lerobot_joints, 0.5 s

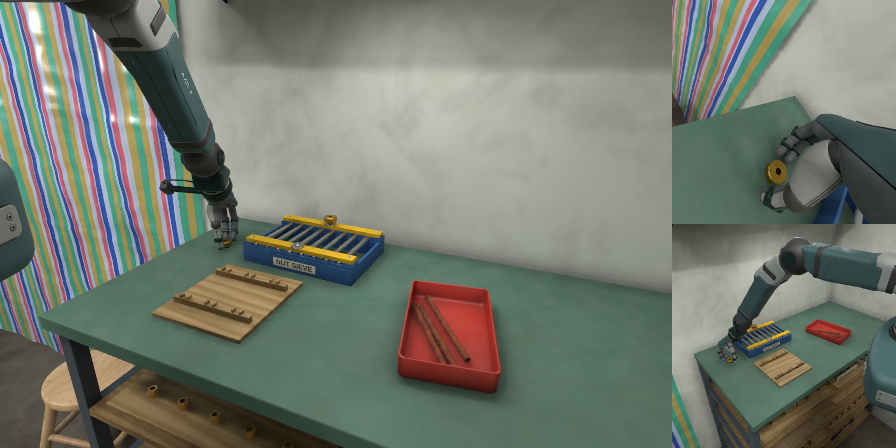R joints 1 76 68 3 -1, 739 4 19, -6 -1 -100, 100 1 -6, 44, tips 15 18 124, 24 76 126, 6 76 125. Torso joints 765. Base. Camera -112 -331 393, 93 8 -36, 9 -100 0
{"j1.pos": 0.9, "j2.pos": 75.5, "j3.pos": 68.2, "j4.pos": 2.6, "j5.pos": -1.4, "grip.pos": 45, "thumb_x.pos": 15.2, "thumb_y.pos": 17.5, "thumb_z.pos": 124.3, "index_x.pos": 23.8, "index_y.pos": 75.9, "index_z.pos": 125.6, "middle_x.pos": 6.2, "middle_y.pos": 76.2, "middle_z.pos": 125.1, "t1.pos": 765.3, "forward.pos": 0.0, "left.pos": 0.0, "turn_left.pos": 0.0}

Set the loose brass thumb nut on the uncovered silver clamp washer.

{"j1.pos": 0.8, "j2.pos": 75.8, "j3.pos": 67.9, "j4.pos": 2.4, "j5.pos": -1.4, "grip.pos": 34, "thumb_x.pos": 15.2, "thumb_y.pos": 22.5, "thumb_z.pos": 124.3, "index_x.pos": 23.8, "index_y.pos": 69.9, "index_z.pos": 125.6, "middle_x.pos": 6.2, "middle_y.pos": 71.2, "middle_z.pos": 125.1, "t1.pos": 765.4, "forward.pos": 0.0, "left.pos": 0.0, "turn_left.pos": 0.0}
